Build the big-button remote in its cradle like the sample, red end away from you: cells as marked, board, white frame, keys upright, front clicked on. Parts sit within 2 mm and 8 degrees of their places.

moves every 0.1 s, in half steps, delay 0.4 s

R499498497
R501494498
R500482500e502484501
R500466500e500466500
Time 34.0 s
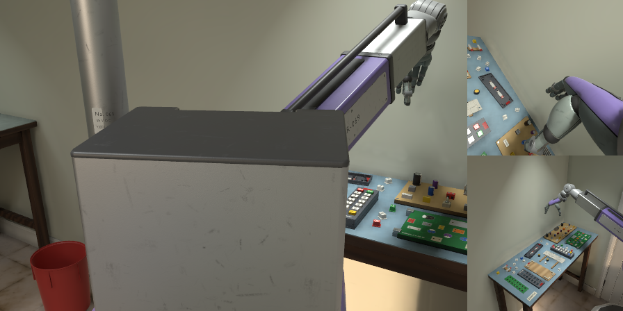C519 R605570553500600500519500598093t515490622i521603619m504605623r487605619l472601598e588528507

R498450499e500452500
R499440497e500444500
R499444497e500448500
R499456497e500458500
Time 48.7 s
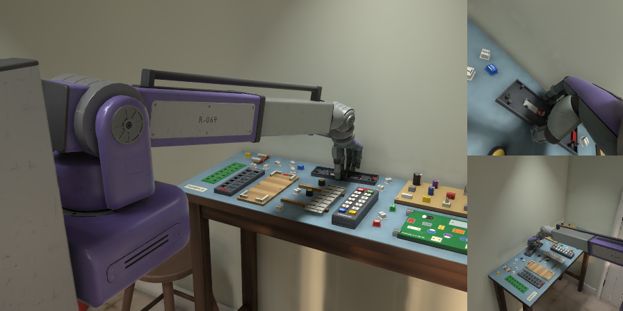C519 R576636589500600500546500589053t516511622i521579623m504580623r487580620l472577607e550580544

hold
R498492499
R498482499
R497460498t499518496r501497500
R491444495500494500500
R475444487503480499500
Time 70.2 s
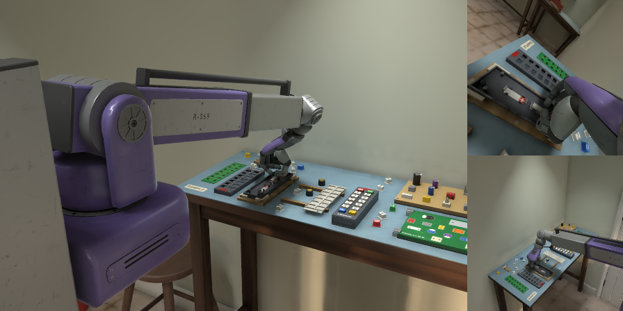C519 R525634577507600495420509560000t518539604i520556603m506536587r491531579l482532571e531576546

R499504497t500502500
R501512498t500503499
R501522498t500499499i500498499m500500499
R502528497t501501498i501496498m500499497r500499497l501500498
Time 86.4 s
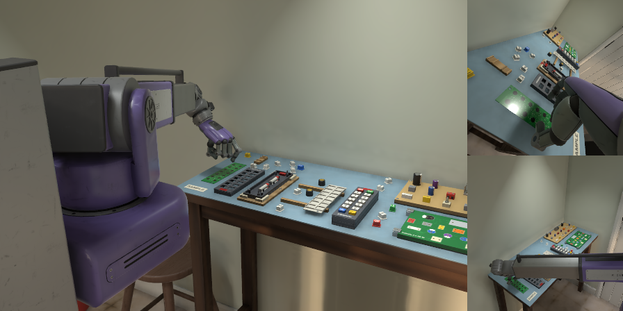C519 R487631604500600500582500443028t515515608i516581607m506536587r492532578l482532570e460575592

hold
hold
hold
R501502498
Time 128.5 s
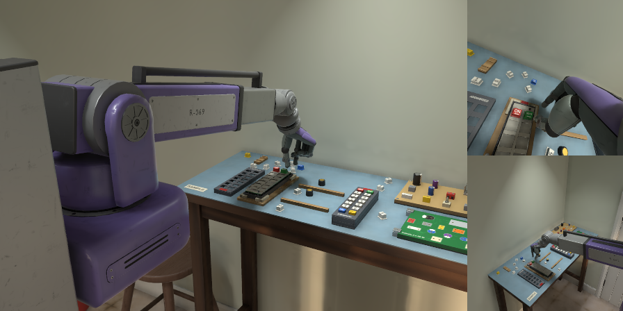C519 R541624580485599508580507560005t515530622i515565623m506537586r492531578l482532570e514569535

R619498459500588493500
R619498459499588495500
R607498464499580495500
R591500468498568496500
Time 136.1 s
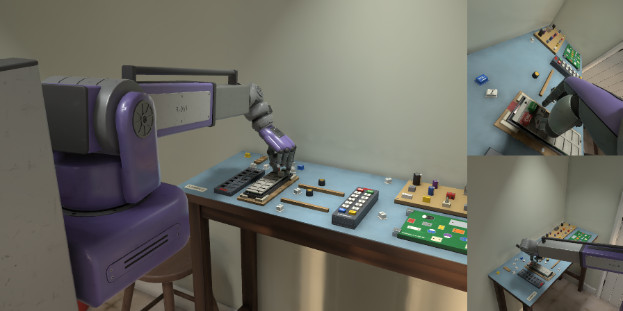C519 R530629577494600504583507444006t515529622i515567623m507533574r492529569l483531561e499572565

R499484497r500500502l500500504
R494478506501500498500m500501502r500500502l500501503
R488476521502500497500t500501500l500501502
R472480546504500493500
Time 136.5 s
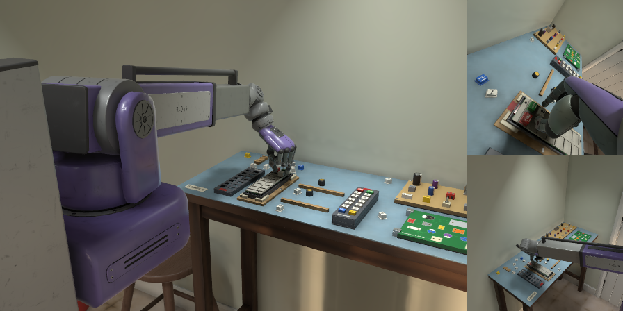C519 R530628577494600504583507444007t515528622i515566623m506535583r491531575l482532567e499572565

R452488576506502490500
R436496599510502487500
R429498612511502486500
R433500605511500486500
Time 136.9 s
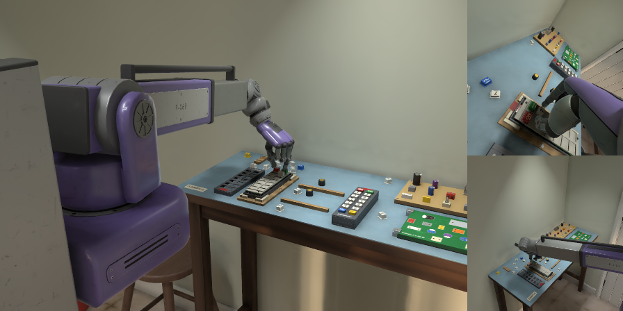C519 R527624582497600505583506444006t515529622i515566623m506536587r491532578l482532570e495569568

R443500589509500489500
R461512563509500493500
R478528533505500496500
R493536512
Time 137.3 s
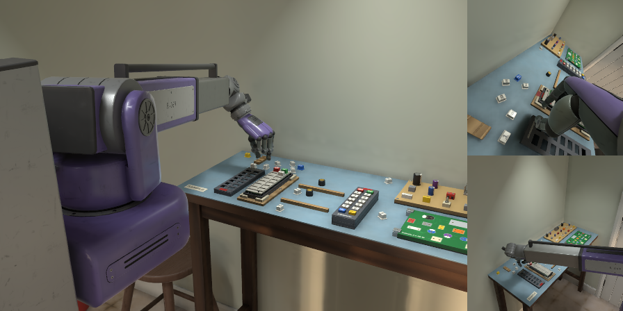C519 R516624600505599510582502443006t515529622i515566623m506536587r491532578l482532570e485570581

R497530501
R499518497
R500508496
hold
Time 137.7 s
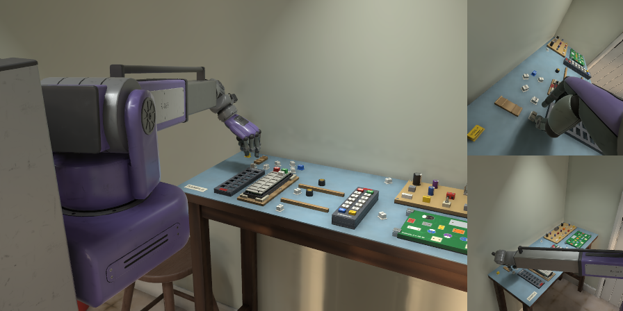C519 R509628612510599514582499443006t515529622i515566623m506536587r491532578l482532570e475574593

R501498498
hold
hold
hold
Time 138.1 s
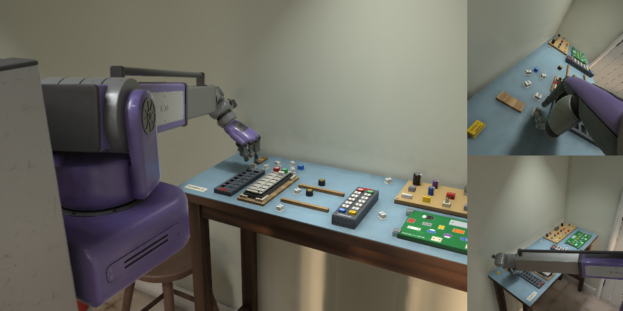C519 R509632612510599514582500443006t515529622i515566623m506536587r491532578l482532570e475578593

R501500498
R503504499
R504514500
R507518500500502500500
R505516499
R503510499t500502500i500498500
R501504498t500505500i501495499
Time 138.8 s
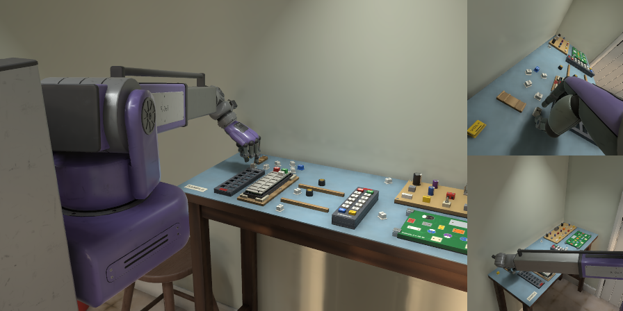C519 R510633612510599514582500443006t515529622i515566623m506536587r491532578l482532570e475579594

R501502498t500505500
Rt500505500
Rt500501499i499504500
Rt501505498i500499500m500500498r500499498l501500499
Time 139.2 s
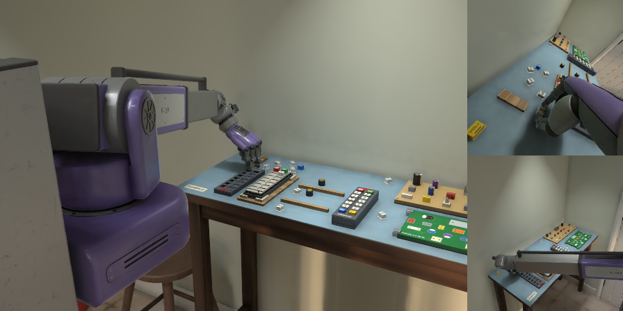C519 R510636613510599514582500442003t515531622i516564622m506536587r491532578l482532570e476582594

Rt501509497i501493499m500498496r500499496l501499496
Rt501510496i501491498m500498496l502499496
Ri501491498m500498496r500499496l502499496
Rt500510497i501490498m500498496r500499496l502500496
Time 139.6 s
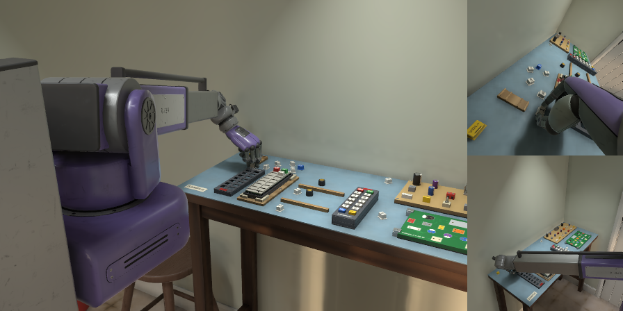C519 R510636613510599514582500442001t515534622i516564622m506536586r491531578l482532570e476582594

R501492498m500499496r500499496l501499496
R501484498m501499496r500499496l501499496
R503468490498500499500t502511496m501499496r500499496l501499496
R508448475495500497500t502512496m500499496r500499496
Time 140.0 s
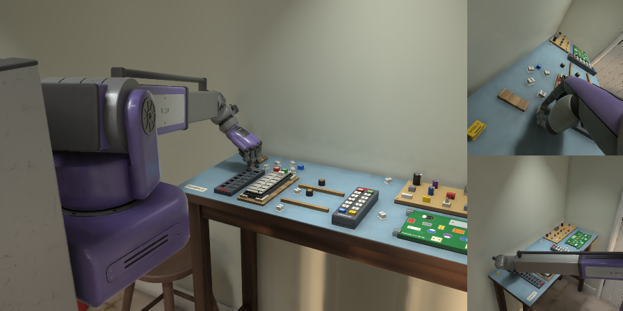C519 R510636613510599514582500442000t516537621i516563622m506534581r491530574l483531565e476582594

R519440448486498492500m500499496r500499496
R531450416475496483500m500499496r500499496l500501499
R540468393468496479500
R544484382465496477500m500500497r500500496l500501499
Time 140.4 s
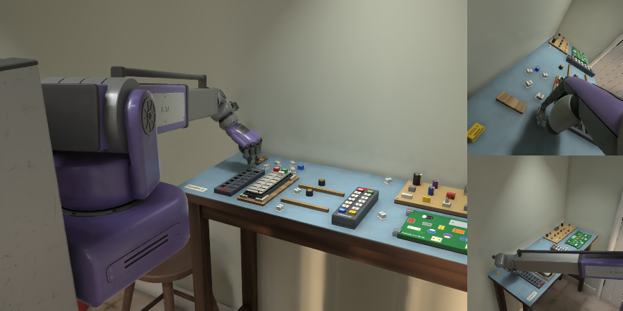C519 R511631611511599512582498443000t515536622i516562622m507532576r492529570l484530559e476578593

R539496395468498479500
R528500426477498484500
R516502458485500491500
R508506479493500496500
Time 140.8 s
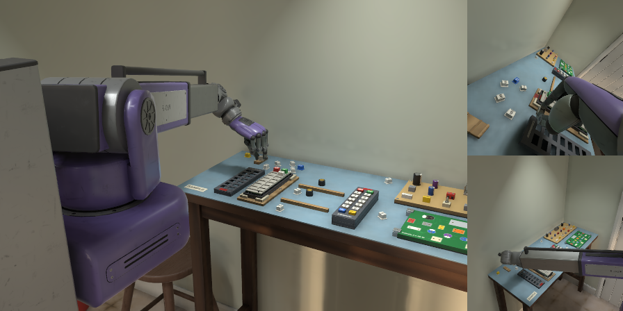C519 R518624592523597494582478447000t515536622i516562622m507532572r492528567l483531558e477576582

hold
R502502497
hold
hold
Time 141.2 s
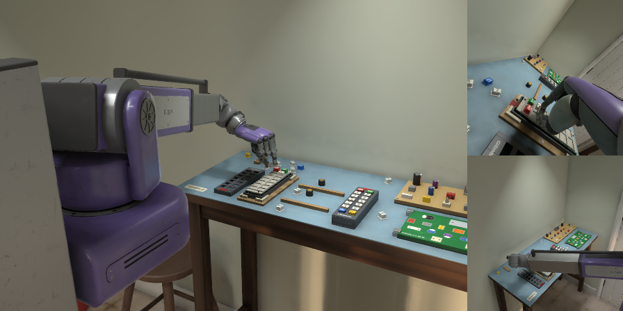C519 R522624581530594483580466451000t515536622i516562622m507532571r492528566l483531557e478581576

hold
hold
R499500497
R499504497501502498500
R501512498503502495500
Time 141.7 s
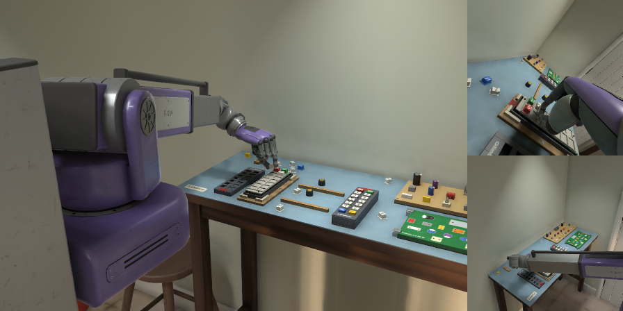C519 R523625581530594483580466451000t515536622i516562622m507532571r492528566l483531557e478581576

R501516498506502494500
R501514498505502496500
hold
R500502500
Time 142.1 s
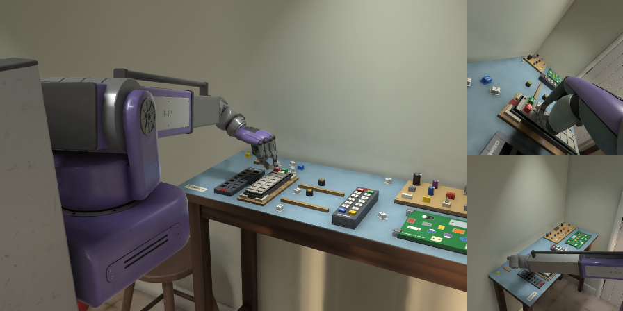C519 R522626581531594483580465451000t515536622i516562622m507532571r492528566l483531557e478583576

R500498500t502509497i501493499m500500499
R500498500t500503499i500498500r500500499
Rt500499500i500501500m500500501r500500501
R501498498m500500501r499500500
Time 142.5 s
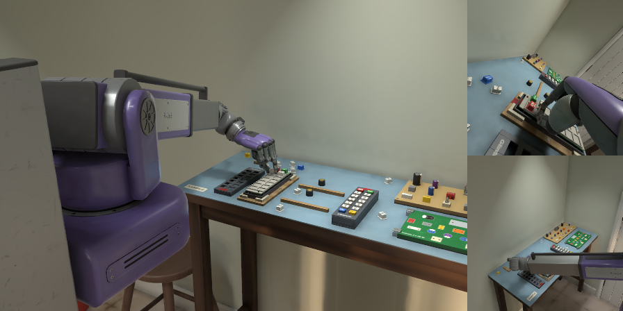C519 R523628581533593485578464449000t515536622i516562622m507532571r492528566l483531557e477585576

Rt500499500i500501500r500500499
Ri500501500r500500499
Rt500497500i499503501
Rt500494500i499504501m500501503r500500503l500500502
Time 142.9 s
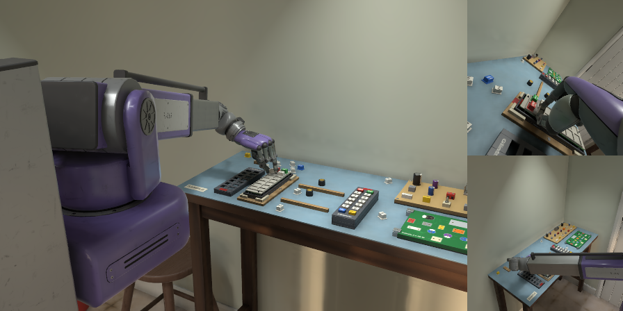C519 R522628582533593485578464449000t515534622i516563622m507532571r492528566l483531557e477585576

Rt500495500m500500506r500501505l499500505
Ri500501500m499502509r500501505l499501510
Rm500501506r499502508l499501507
Rr500501504l500500503
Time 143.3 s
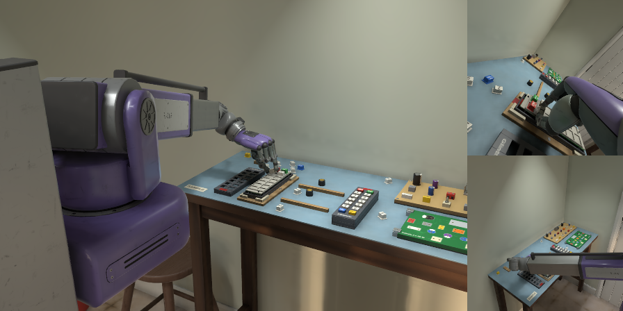C519 R523628582533593485578464449001t515532622i515565623m507532572r492528566l483531557e477585576

Rm500501503r500501503l500501502
Rr500501503l500501505
Rm499501503
Rm500501503
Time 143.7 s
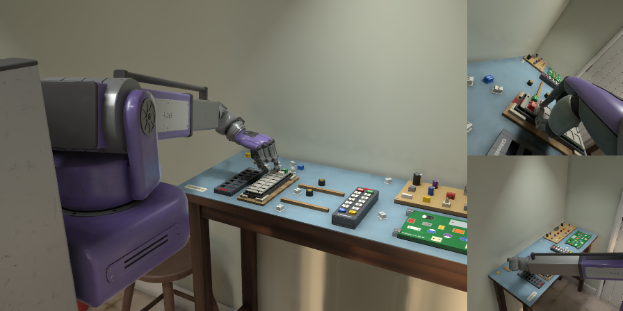C519 R522628582533593485578464449006t515528622i515567623m507534580r492530575l482531565e477585576

R501494498m500501503
R501486498m500501503
R503476495500498500500t500501500i500499500m500501502
R508470491500494500500t500504499i500498500m500501501r500500499
R519472479502482501500t500501500i500501500
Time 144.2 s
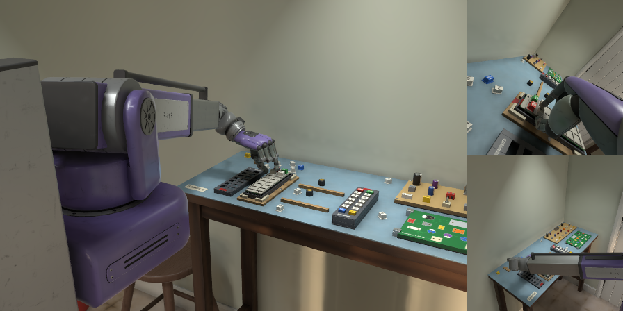C519 R523628582533593485578464449007t515528622i515567623m507535585r492531578l482532570e477585576

R537484461503462506500t500501500i500501500
R555492442504444509500t500499501i500499500
R571496428503428511500i500499500
R578496419500420512500
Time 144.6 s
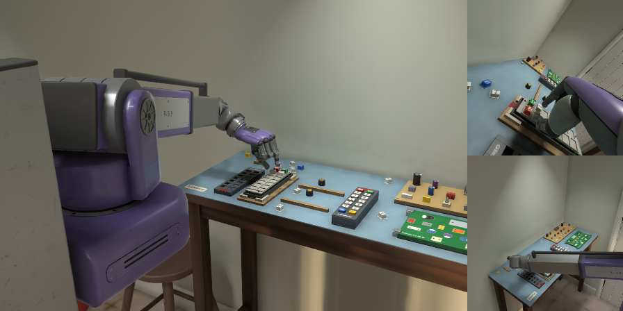C519 R523624581533593486580464451005t515530621i515565623m506536586r492531578l482532570e477582575

R582498416499414513500
R577498420499418513500
R575498424498420511500
R571498431497426510500
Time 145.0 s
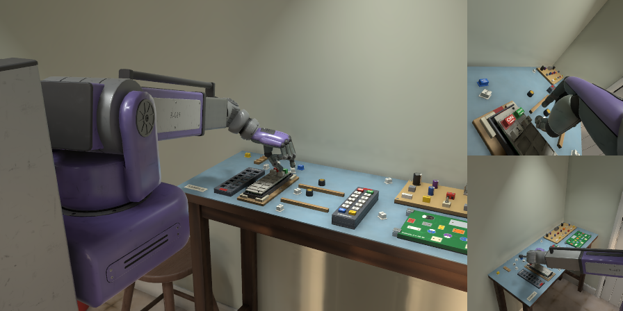C519 R537623569528596501596472492006t515530622i515566623m506536586r492531578l482532570e487577543

R568496436496432507500
R565496441497438505500
R565496441495438504500
R566498439492434505500
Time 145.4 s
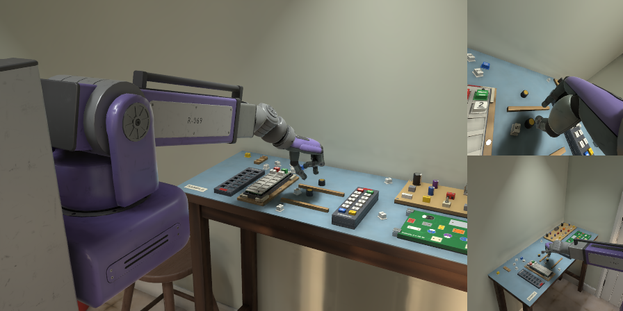C519 R550623555516598511588481544006t515529622i515566623m506536586r492531578l482532570e506573514

R569496439492430505500
R573496436491424504500
R576496431489418503500
R578498428487416502500
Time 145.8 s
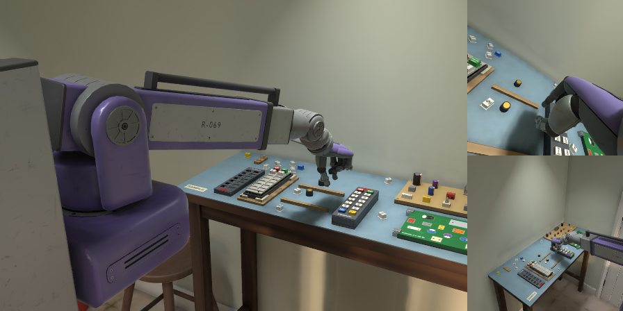C519 R561623545508599512567486573006t515530622i515566623m506536586r492531578l482532570e521572501

R577498429488418500500
R563502440489430498500
R549510452491444499500
R529528471493466500500
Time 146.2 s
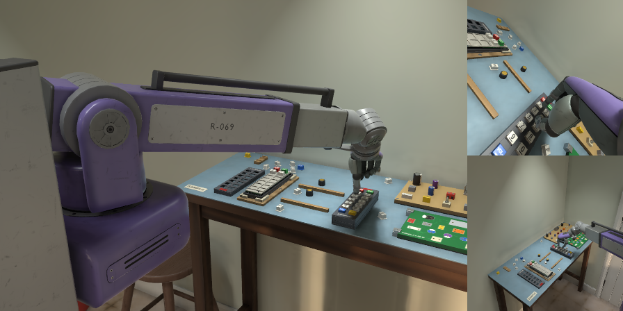C519 R575623531501600507522493597006t515530622i515566623m506536586r492531578l482532570e547570489

R513542487496484500500
R502540497
R498528499
R500512500
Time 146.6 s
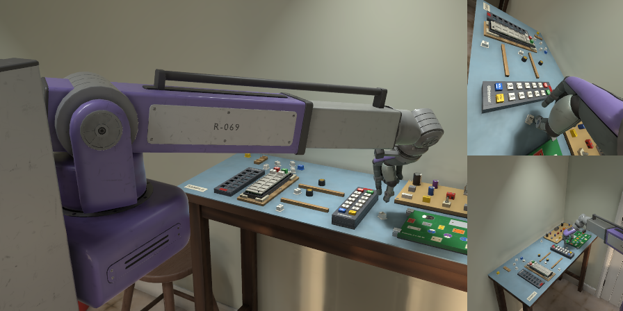C519 R588625520500600501476499597006t515530622i515566623m506536586r492531578l482532570e575571483

R498504499
hold
hold
hold
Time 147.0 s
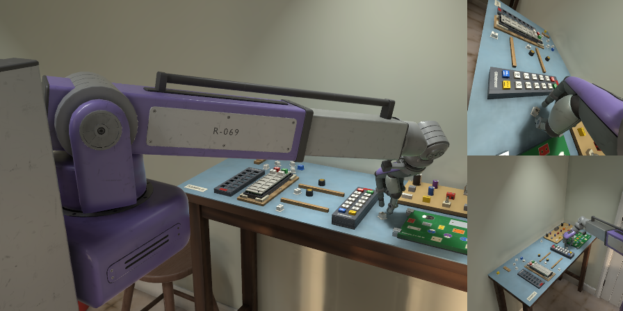C519 R588631519500600500474500597006t515530622i515566623m506536586r492531578l482532570e576576484

R500498500
hold
R499498502
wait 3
R498502499
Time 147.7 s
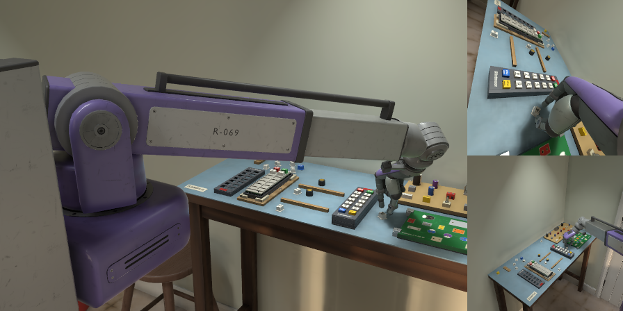C519 R588632520500600500475500597006t515530622i515566623m506536586r492531578l482532570e576576484

R497506501
R495514501
R495520501
R495518501
R497510501t500503500i500498500
R497504501t500506499i501495499
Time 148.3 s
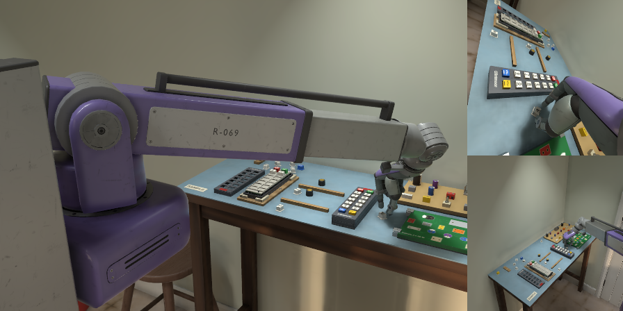C519 R588633520500600500475500597006t515530622i515566623m506536586r492531578l482532570e576577484

R498502499
Rt500505500
Rt500502499i499503500
Rt501506498i500498500m500499498r500500498l501500499
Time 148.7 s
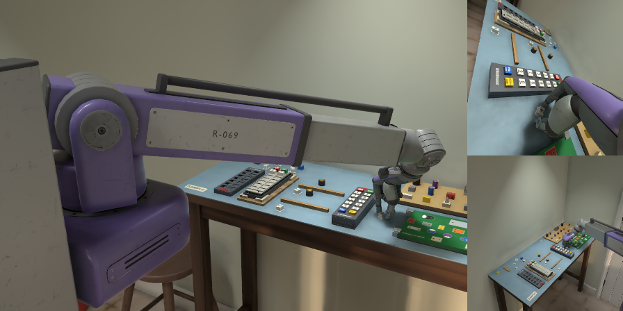C519 R587636520500600500475500597004t515531622i515565623m506536586r492531578l482532570e576580485

Rt501509496i501492498m500498496r500499496l501499496
Ri502489498m500498496r500499496l502499496
Rt501508497m500498496r500499496l502499496
Rm500498496r500499496l501499496
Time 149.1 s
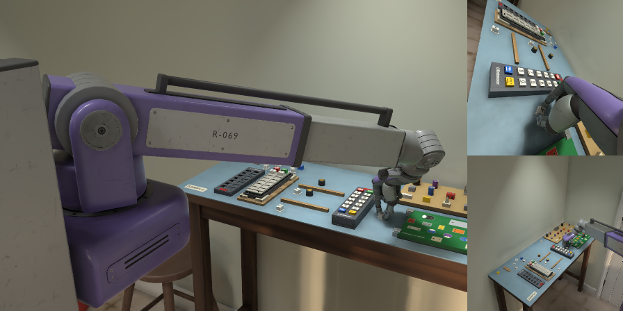C519 R587636520500600500475500597000t515535622i516564622m506536586r492531578l482532570e575580485

R498494499t501509497i501490498m500499496r500499496l501499496
R498488499t501511497i501489497m500499496r500499496l501499496
R496472502500504500500i501488497m500499496r500499496l501500497
R489452510499512502500m500499496r500499496l500500497
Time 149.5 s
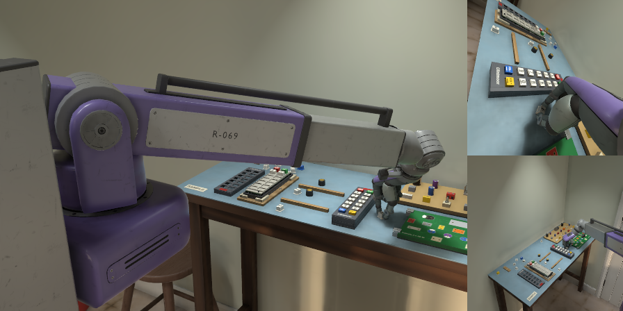C519 R587636520500600500475500597000t515536621i516562622m507534582r492530574l484531565e575580485

R473442521499528502500t501512496m500499496r500499496
R454448538496550502500m500499496r500499496l500501498
R438464549495568504500
R429482558495578504500m500500497r500500497
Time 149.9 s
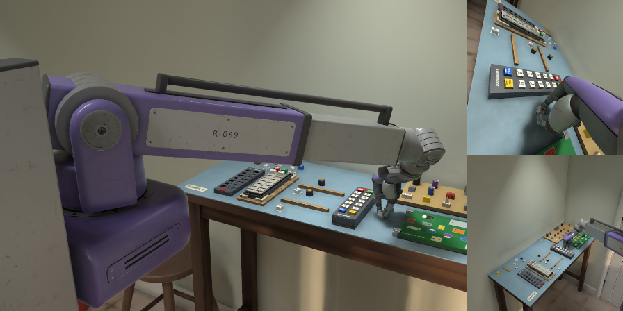C519 R587633521500600500476500597000t515536622i516562622m507532577r492529570l484530560e574576485

R424494562497584505500
R423498564499586506500
R425498565499586506500
R425498565499586506500
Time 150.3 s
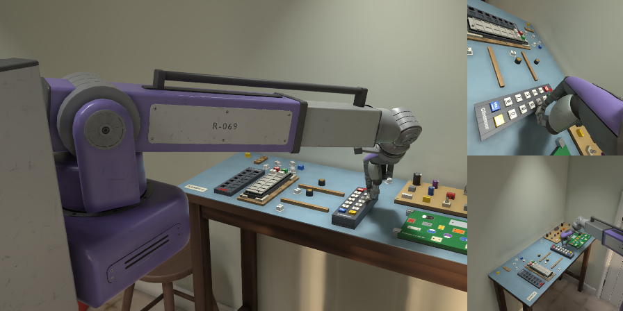C519 R579625527498600498505503600000t515536622i516562622m507531573r492528566l483531557e561569489

R423498564500588507500
R424498562502588508500
R425498560503588506500
R427498561503588506500
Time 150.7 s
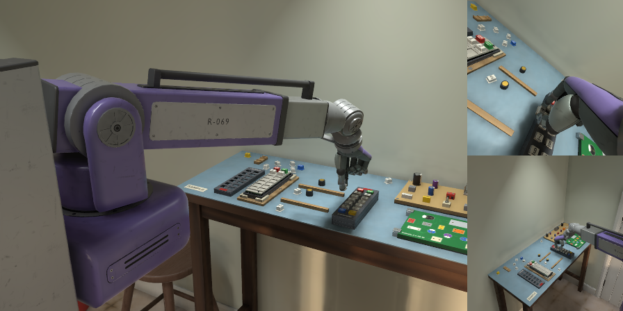C519 R563624541491600498564507577000t515536622i516562622m507532571r492528565l483531557e530567504

R425500560506588506500
R424500562506588506500
R426498558506584506500
R431498557506580506500
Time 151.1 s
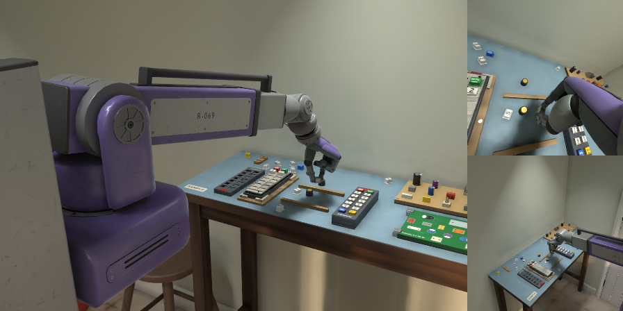C519 R547624554488599506595510528000t515536622i516562622m507532571r492528565l483531557e511567522

R443498545505566503500
R461498530503546502500
R479500516501526503500
R491506507501512503500
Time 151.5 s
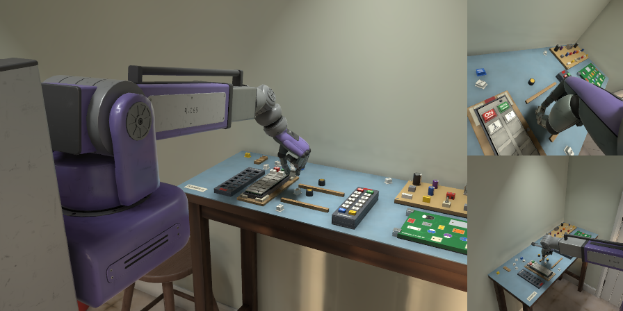C519 R533624566491598516595514472000t515536622i516562622m507532571r492528565l483531557e498567542

R500506500
hold
hold
hold
